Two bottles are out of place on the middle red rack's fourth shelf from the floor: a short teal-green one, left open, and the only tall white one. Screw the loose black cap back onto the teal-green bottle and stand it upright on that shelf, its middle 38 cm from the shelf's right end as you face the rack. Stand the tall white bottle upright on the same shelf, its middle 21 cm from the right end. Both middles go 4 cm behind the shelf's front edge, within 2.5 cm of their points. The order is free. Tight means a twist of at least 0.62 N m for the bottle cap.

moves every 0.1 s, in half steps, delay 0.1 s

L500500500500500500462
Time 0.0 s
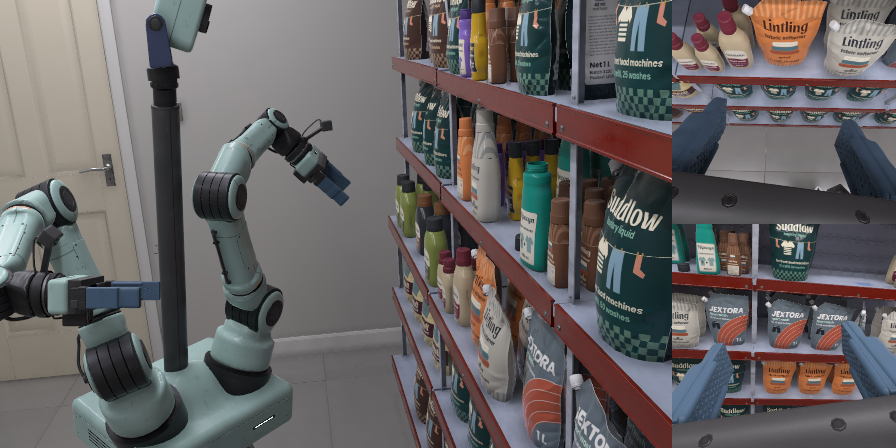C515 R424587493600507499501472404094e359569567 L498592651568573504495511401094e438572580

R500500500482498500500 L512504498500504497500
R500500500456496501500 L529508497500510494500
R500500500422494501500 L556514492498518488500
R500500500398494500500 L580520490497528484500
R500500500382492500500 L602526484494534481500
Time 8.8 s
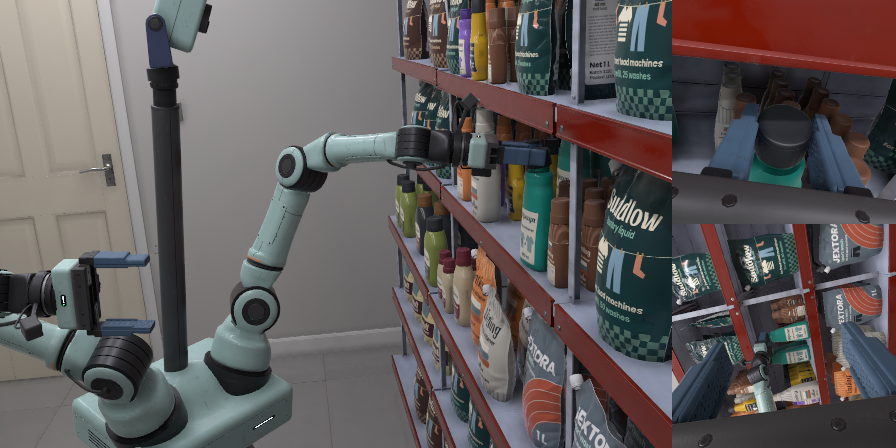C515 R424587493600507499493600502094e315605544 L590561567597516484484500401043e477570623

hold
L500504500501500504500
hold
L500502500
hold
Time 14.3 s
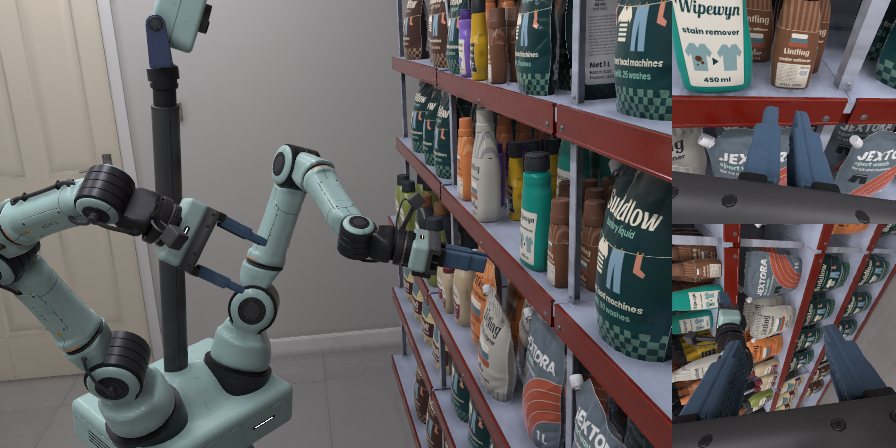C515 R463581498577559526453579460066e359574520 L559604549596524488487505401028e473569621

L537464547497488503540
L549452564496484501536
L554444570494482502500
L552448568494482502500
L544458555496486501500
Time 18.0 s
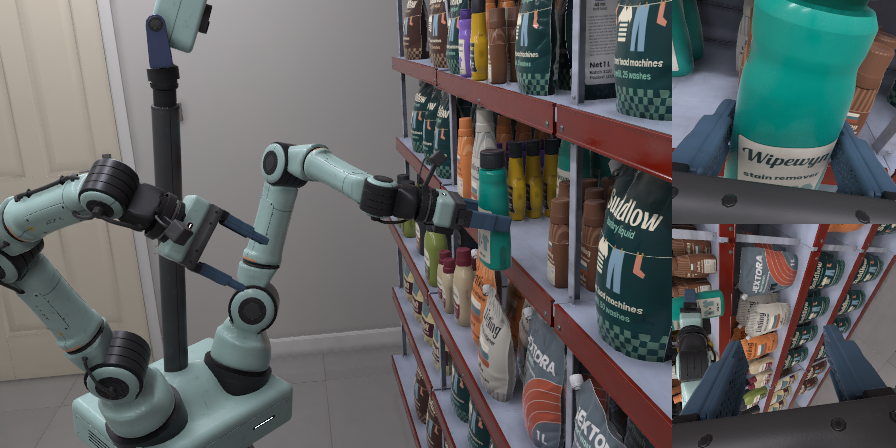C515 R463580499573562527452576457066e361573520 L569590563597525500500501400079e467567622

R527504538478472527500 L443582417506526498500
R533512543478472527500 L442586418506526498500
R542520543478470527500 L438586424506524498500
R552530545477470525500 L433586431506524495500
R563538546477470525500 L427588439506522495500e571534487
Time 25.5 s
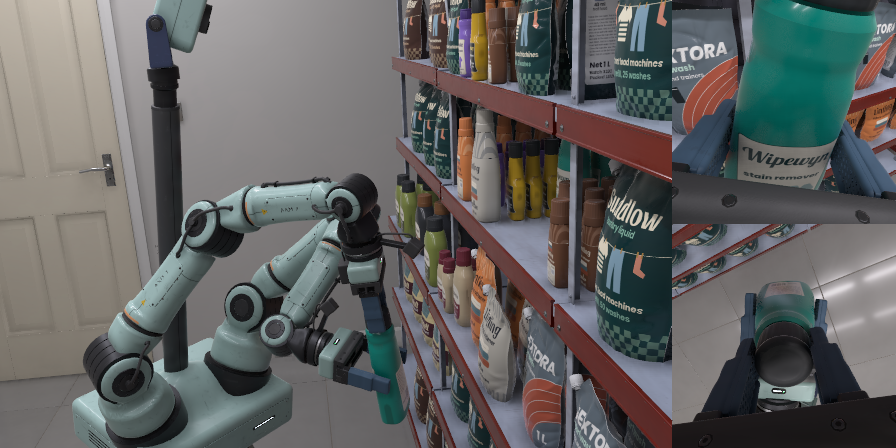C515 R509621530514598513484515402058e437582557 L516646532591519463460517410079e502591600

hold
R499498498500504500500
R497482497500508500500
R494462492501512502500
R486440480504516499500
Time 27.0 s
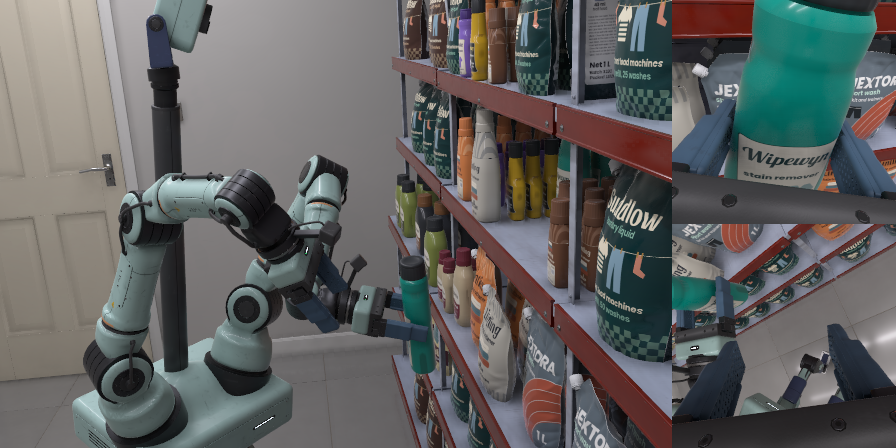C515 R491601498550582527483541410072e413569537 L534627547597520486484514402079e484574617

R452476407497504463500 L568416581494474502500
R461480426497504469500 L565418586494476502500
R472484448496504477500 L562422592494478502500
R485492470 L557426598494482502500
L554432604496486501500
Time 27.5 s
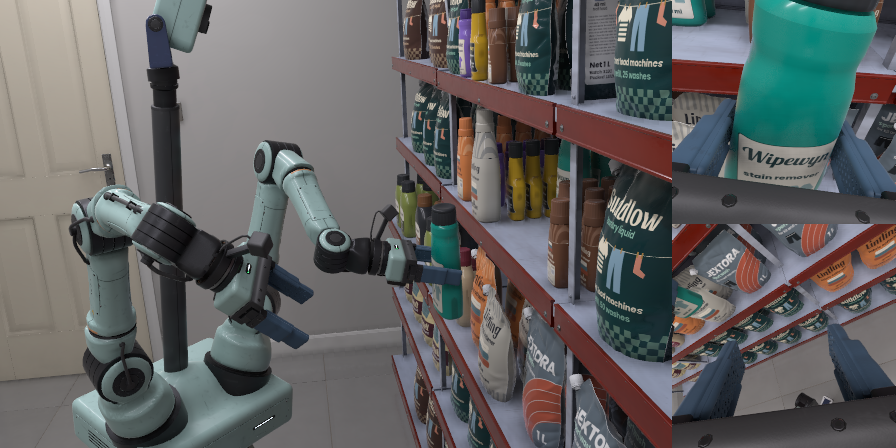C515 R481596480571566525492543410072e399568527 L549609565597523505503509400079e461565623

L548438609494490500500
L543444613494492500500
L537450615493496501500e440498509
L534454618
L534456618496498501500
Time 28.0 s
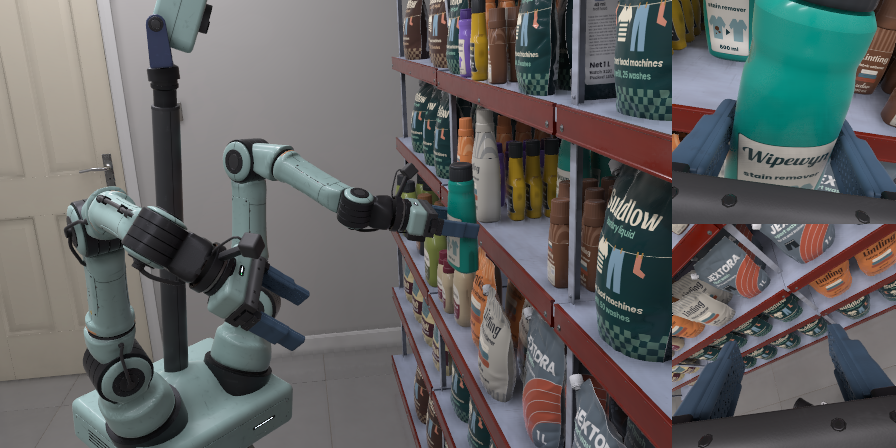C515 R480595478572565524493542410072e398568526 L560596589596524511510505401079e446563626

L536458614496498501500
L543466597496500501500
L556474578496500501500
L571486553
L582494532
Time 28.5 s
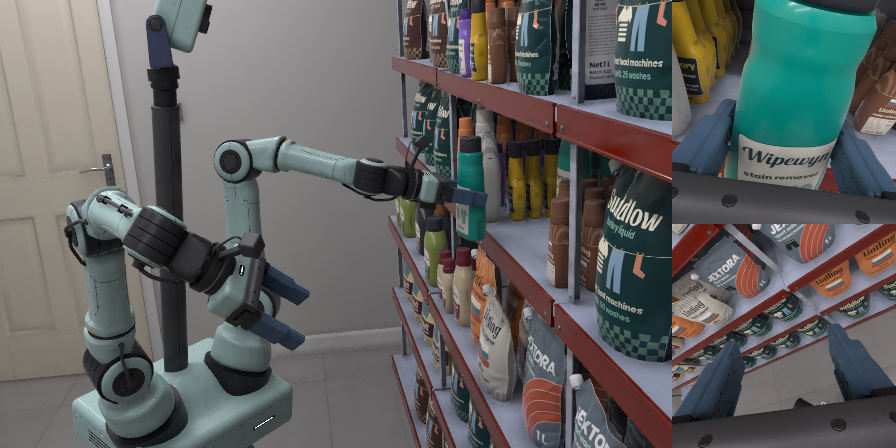C515 R480595478572565524492542410072e398568526 L570588612596526511511501401079e443564629

L585502517
L579504509
L558510503
L537514500
L517520499
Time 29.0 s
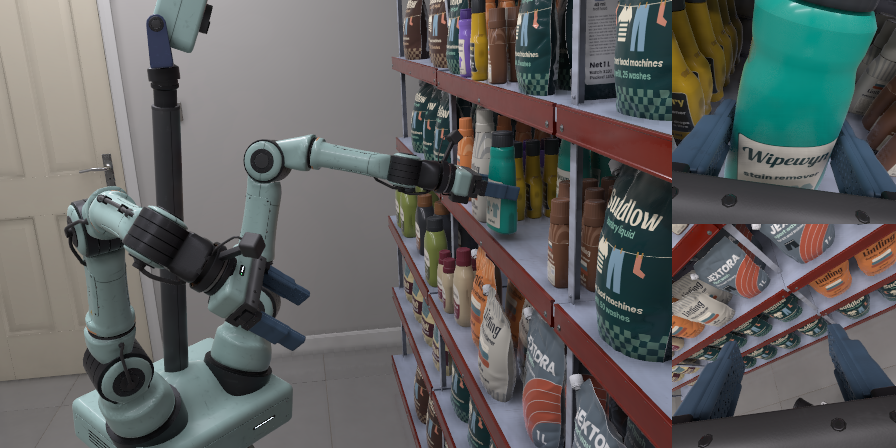C515 R481595478572565524492542410072e398568526 L587588617596527511511501401079e459565628

L506522498
L502516499
hold
hold
hold
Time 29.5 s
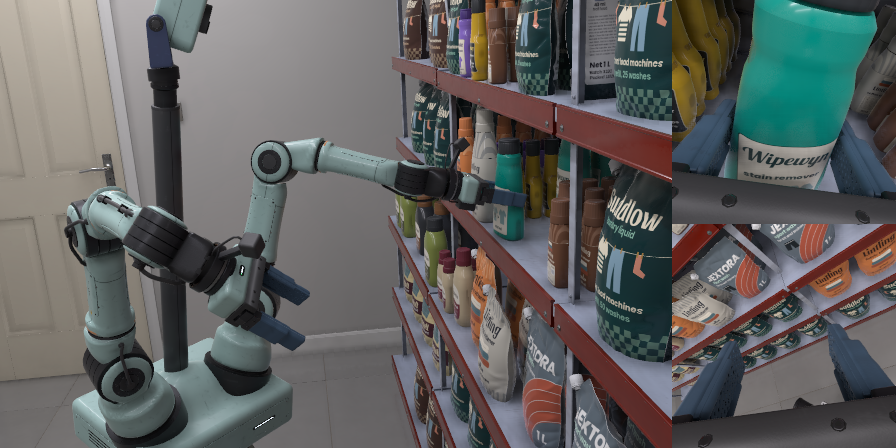C515 R481595478572565524492542410072e398568526 L590592617596526511511501401079e461566628

L500504500500500500515
hold
hold
L500502500
L489498499
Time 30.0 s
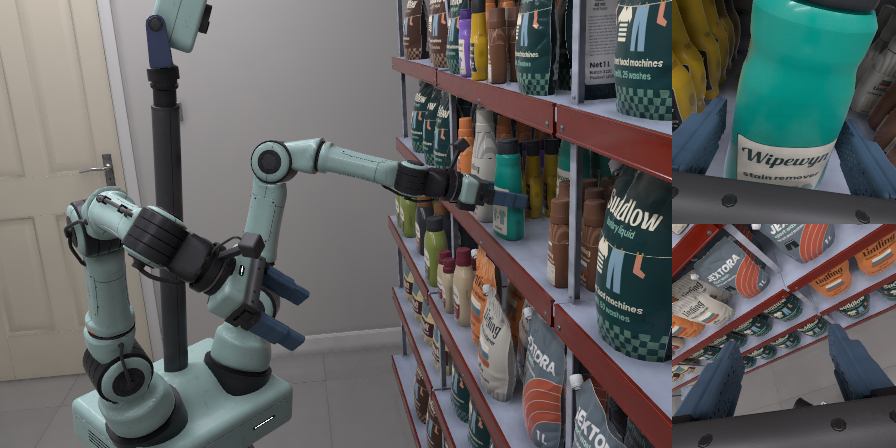C515 R480595478572565524492542410072e398568526 L590592617596526511511501401094e461566628

L471494496
L445488494
L422484495
L414472507500498500500
L421458530500496500500e415494501
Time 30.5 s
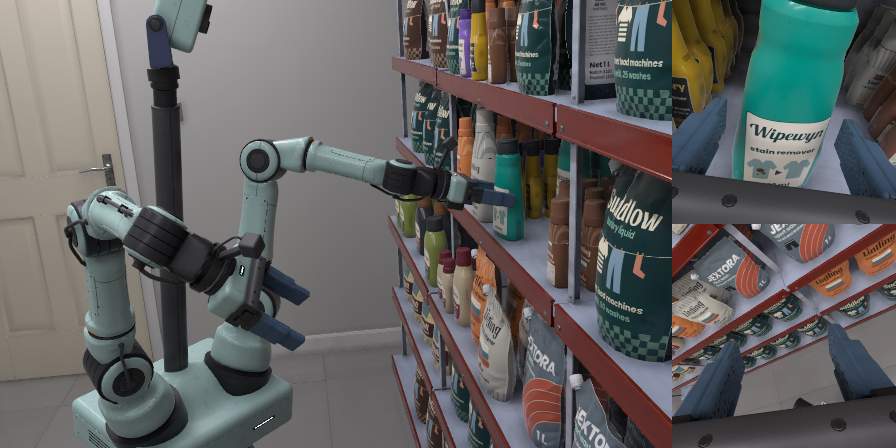C515 R481595478572565524492542410072e398568526 L582591616596526511511501401094e453564629

L438444557498492501500
L458434580498490501500
L474428596500490500500
L483424604500492500500
L491426604
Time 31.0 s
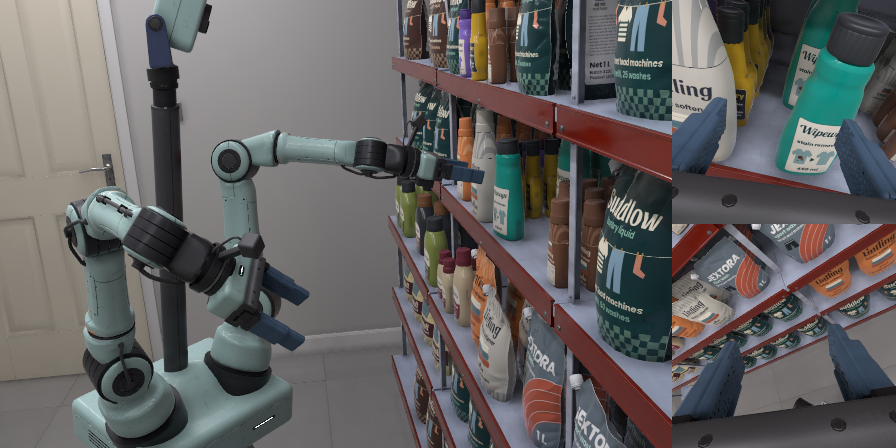C515 R480595478572565524492542410072e398568526 L569578629595526516516500401094e439564633

L496430600
L498440588500502500500
L500454568
L501470544
hold
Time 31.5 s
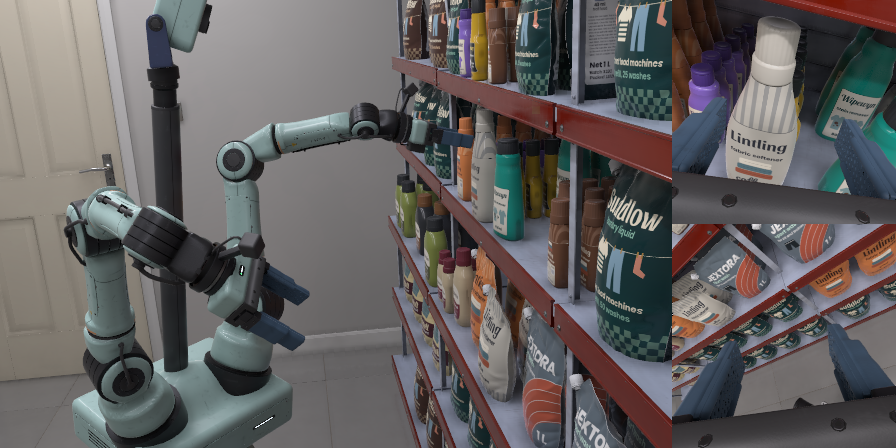C515 R480595478572565524493542410072e398568526 L567564649595526516517500401094e440569646

L501494507
hold
hold
hold
L517494501500500500478
L534490506
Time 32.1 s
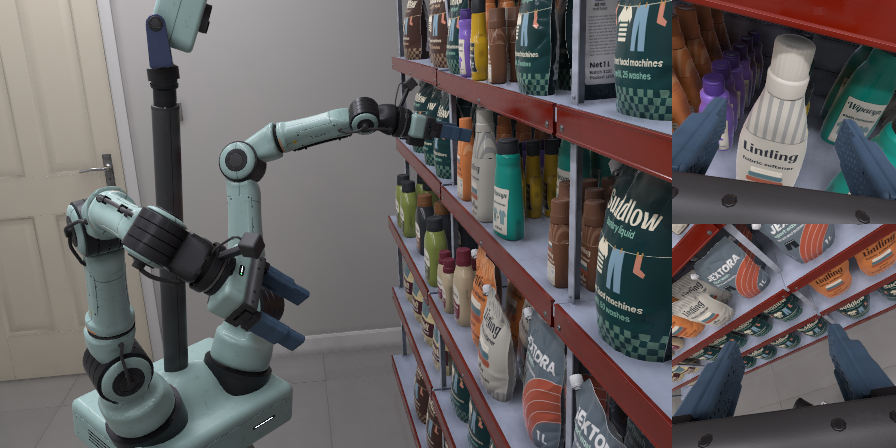C515 R480595478572565524492542410072e398568526 L568562652595526517517500401094e440569648

L547486510
L552488511502500499500
L552490511
L552494511
L547496510
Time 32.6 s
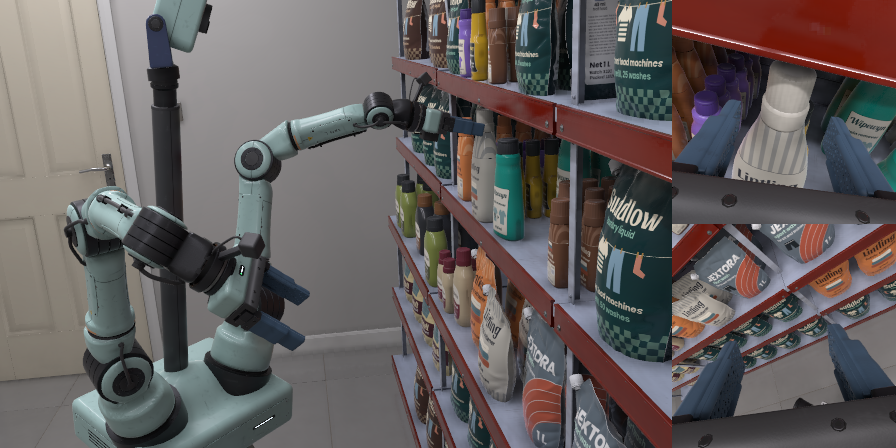C515 R480595478572565524492542410072e398568526 L577559654595526517517500401072e450569647

L542498506
L527498504
hold
hold
hold
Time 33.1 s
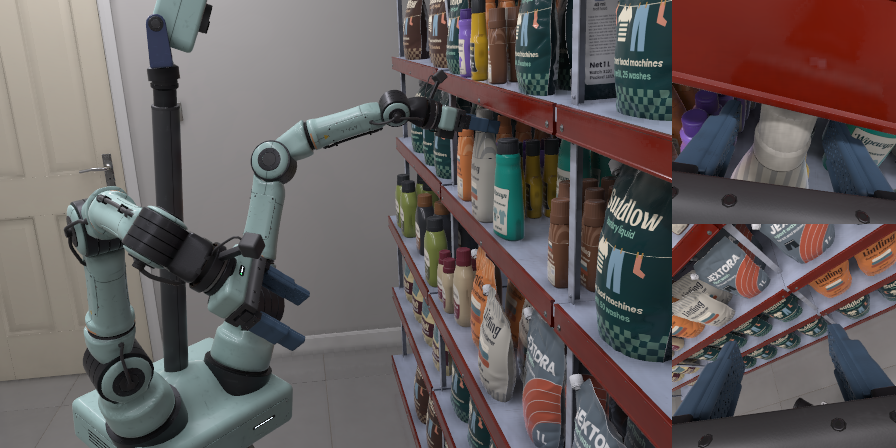C515 R481595478572565524492542410072e398568526 L585559655595526517517500401072e459570645

hold
L500502500500500500460
L500500500500500500460
L500500500500500500460
L500500500500500500460
L500498500
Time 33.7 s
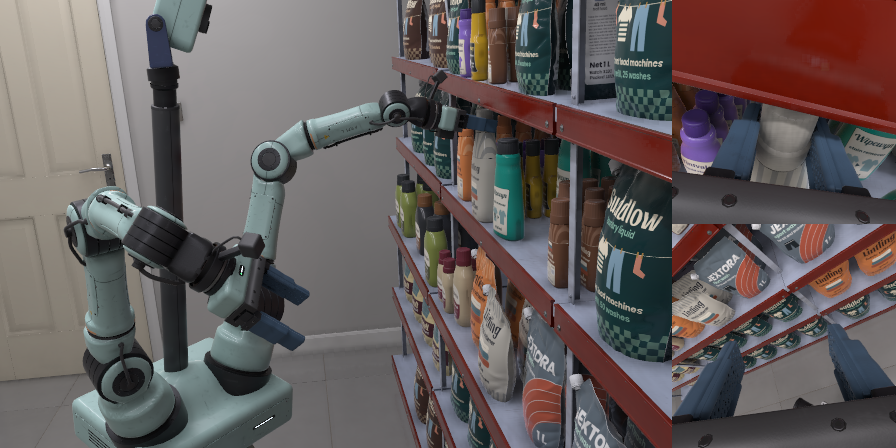C515 R480595478572565524492542410072e398568526 L585559655595526517517500401041e459570645

L496488501
L490480501498500501500
L467478499
R497500500 L442482494
L420486486
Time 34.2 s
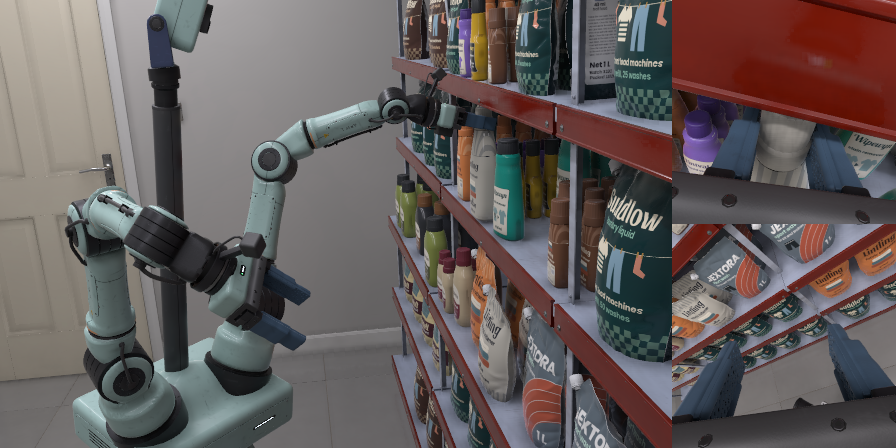C515 R481595478572565524492542410072e398568526 L584557656595527516517500401041e458570646

L414490473
L431494446
L456496417
L482496389
L499496375
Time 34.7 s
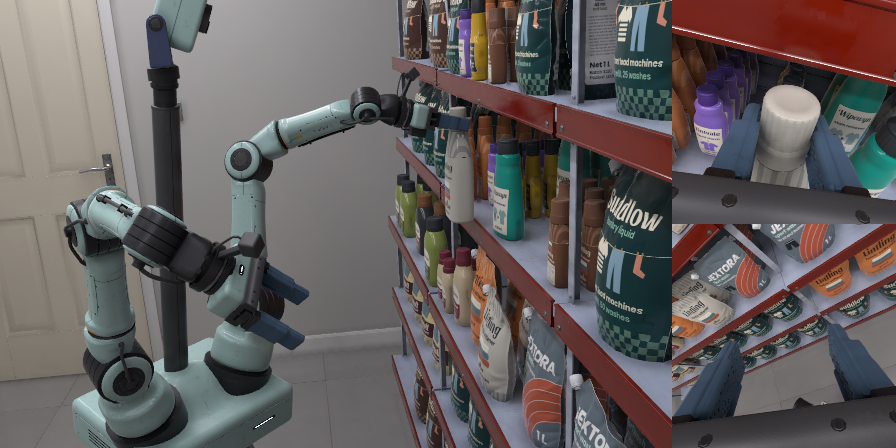C515 R480595478572565524492542410072e398568526 L568556648595527517517500402041e443569647

L510496369e520482446
L511498370500502500500e527486448
L512498369
L510498369
L510496369500502497500
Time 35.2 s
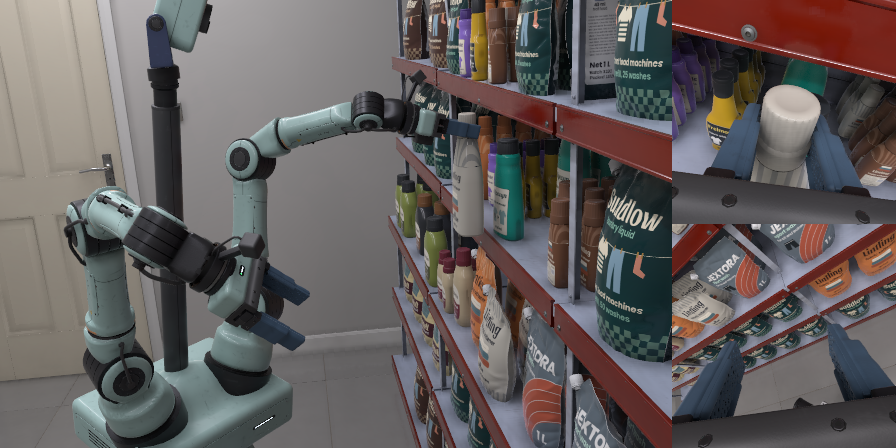C515 R481595478572565524492542410072e398568526 L569556619595527516517500401041e447565636

L510494369
L511496373499504498500
L510496382
L508496404
L504496431
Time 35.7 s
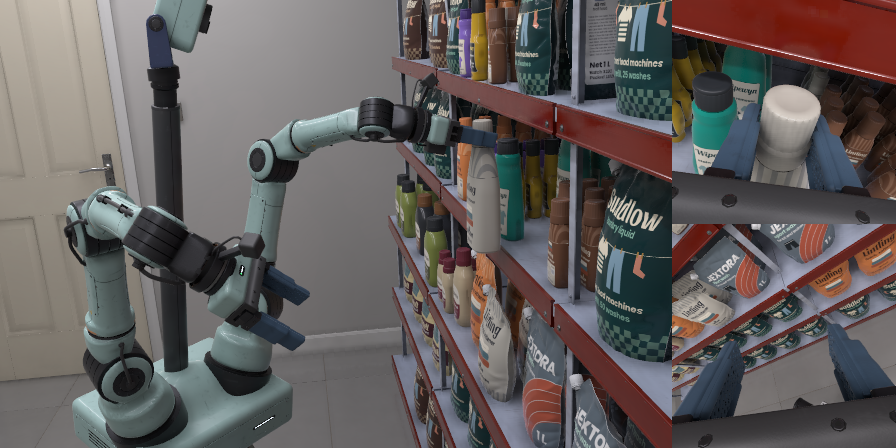C515 R481595478572565524492542410072e398568526 L572556591595527515515500401041e462566628

L502496462
hold
hold
L497496500
hold
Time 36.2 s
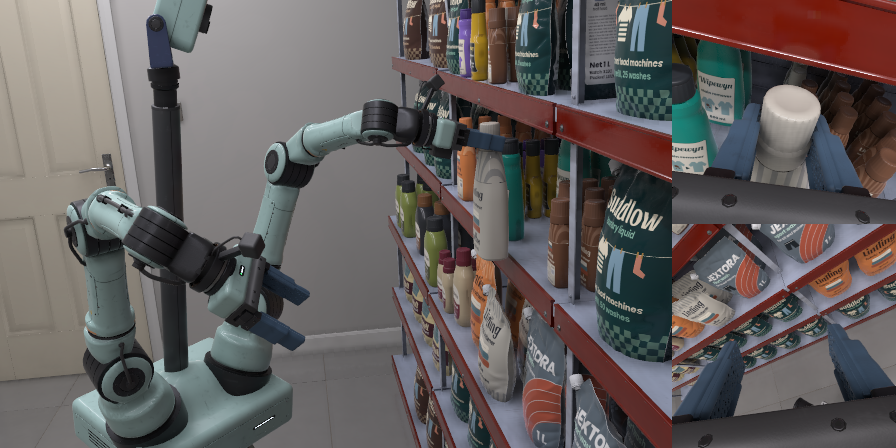C515 R481595478572565524492542410072e398568526 L572556581595527514515500401041e469567624

hold
hold
L497496500502500499500
hold
hold
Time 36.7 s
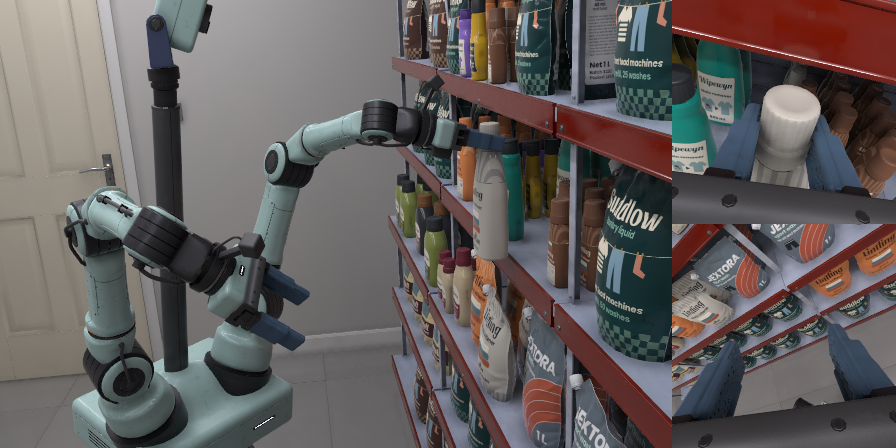C515 R481595478572565524492542410072e398568526 L572556581595527514515500401041e469567624

L516496494
L535496489
L558496479
L572496476
L573496475500500497500
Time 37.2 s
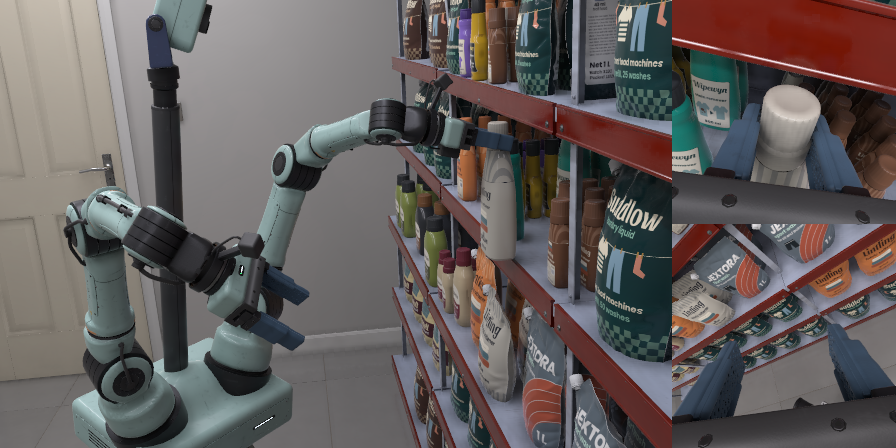C515 R480595478572565524492542410072e398568526 L578556580595527514515500401041e475569622

L567496477
L551500483
L532504488
L515510493
L503514497
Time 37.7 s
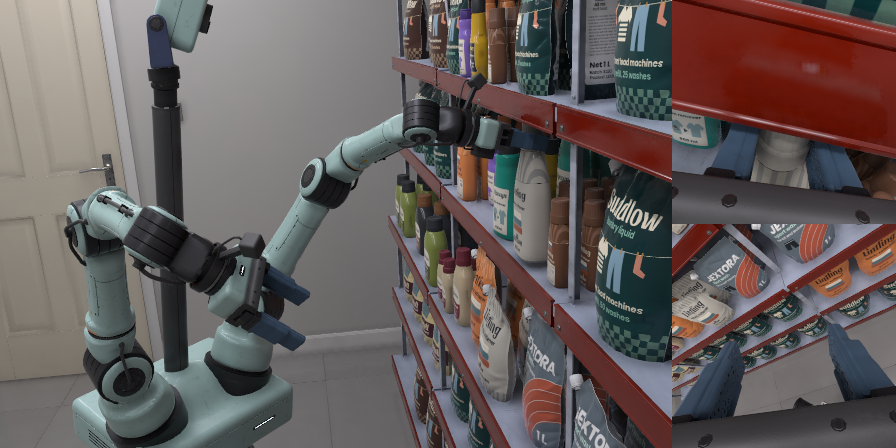C515 R481595478572565524492542410072e398568526 L591557575595526514515500401041e488577613

hold
hold
L498498501
hold
hold
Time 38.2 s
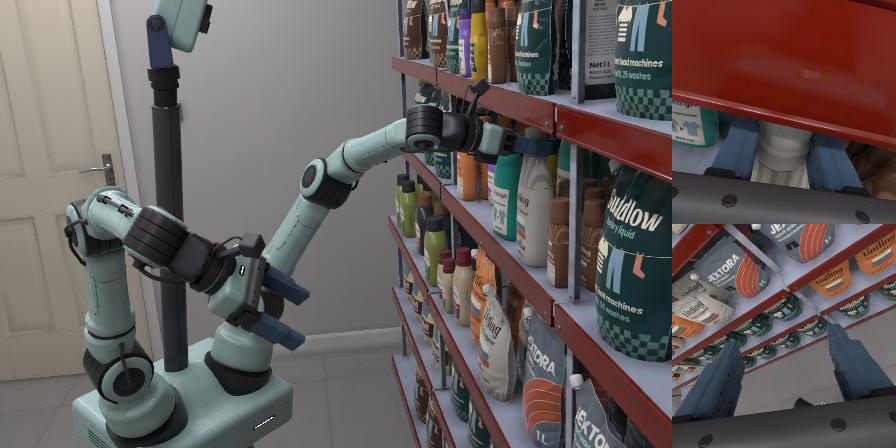C515 R481595478572565524492542410072e398568526 L592559575596526514515500401041e488577614

L497498500500500500539
hold
hold
hold
hold
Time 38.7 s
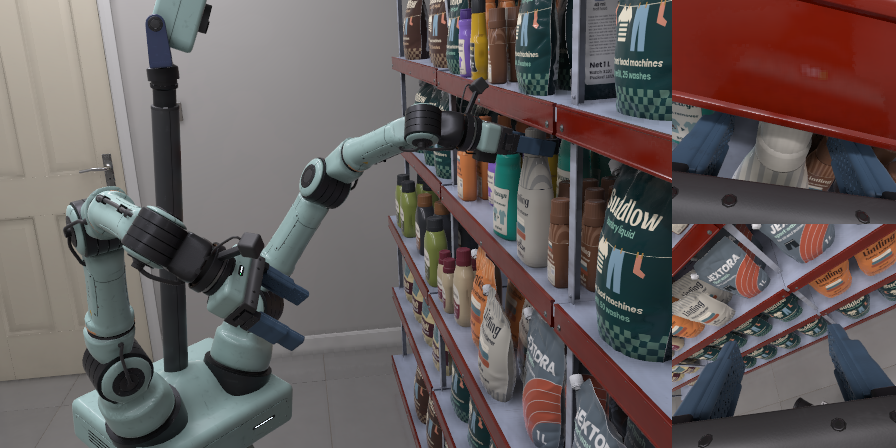C515 R480595478572565524492542410072e398568526 L592558575596526514515500401080e488577614

L486504499
L465502496
L434500490
L409500485
L394500483
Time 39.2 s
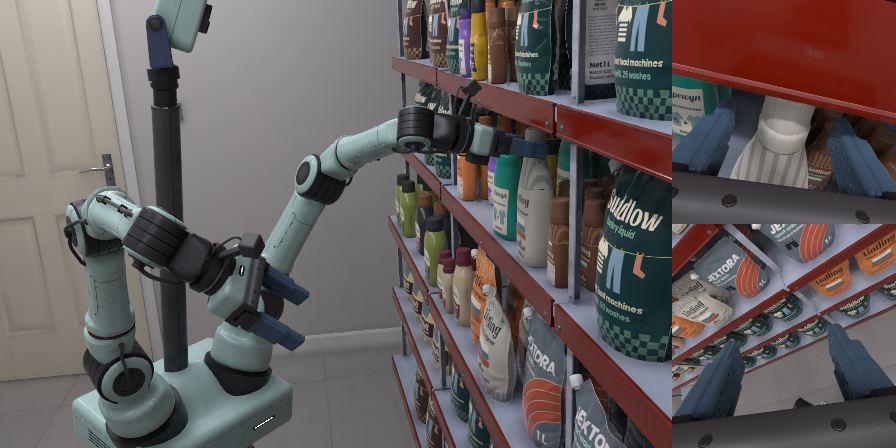C515 R480595478572565524492542410072e398568526 L587559574596526514515500401080e484574616

L392500481
L409500485
L431500490
L461500494
L482500497
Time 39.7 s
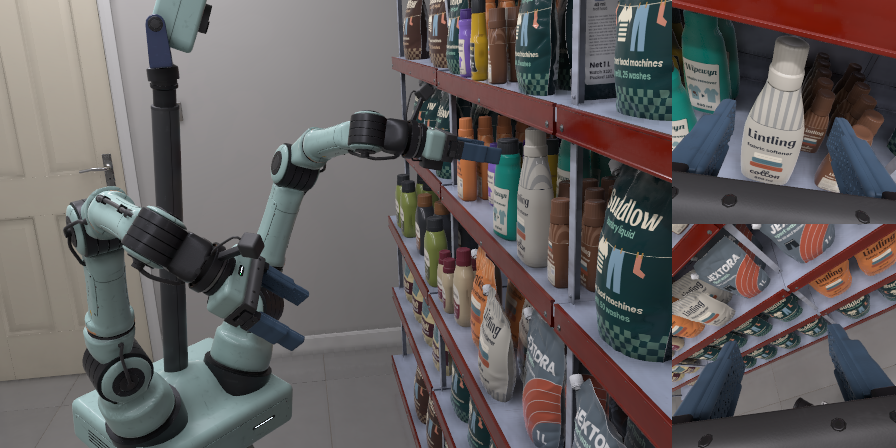C515 R480595478572565524492542410072e398568526 L565559571596525514515500401080e472568622

hold
hold
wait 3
L503502500
hold
hold
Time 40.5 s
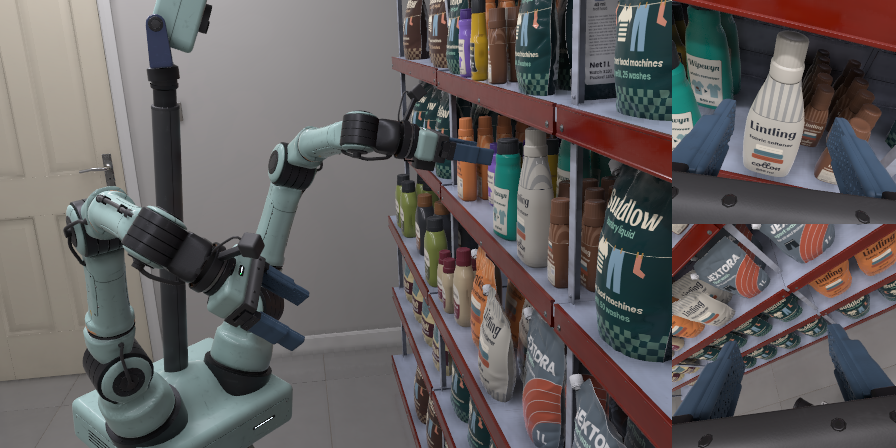C515 R480595478572565524492542410072e398568526 L563559570596526514515500401080e471568623

hold
hold
hold
hold
hold
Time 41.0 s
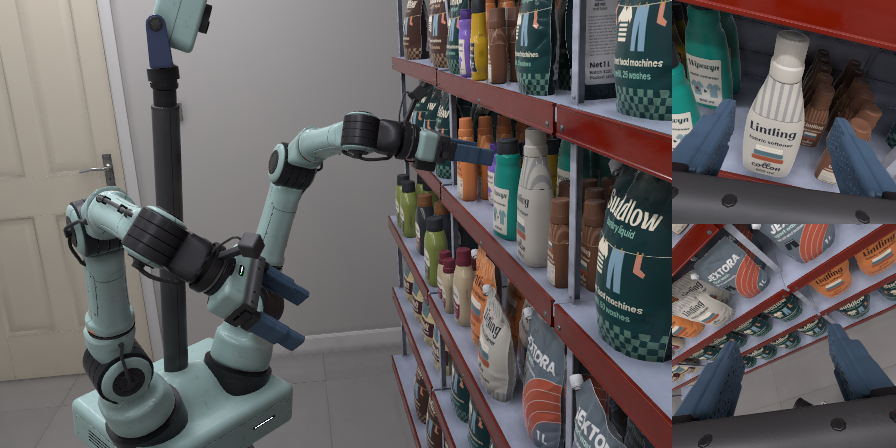C515 R480595478572565524492542410072e398568526 L563559570596526515515500401080e471568623

hold
hold
hold
hold
hold
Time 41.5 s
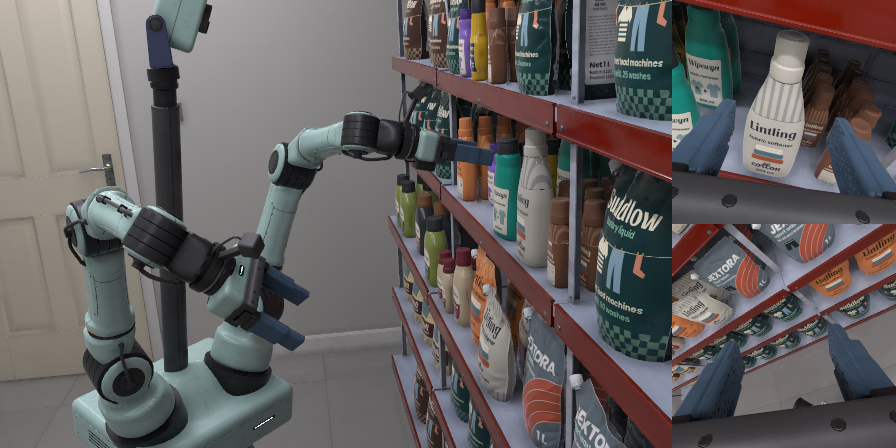C515 R480595478572565524492542410072e398568526 L563559570596526515515500401080e471568623

done
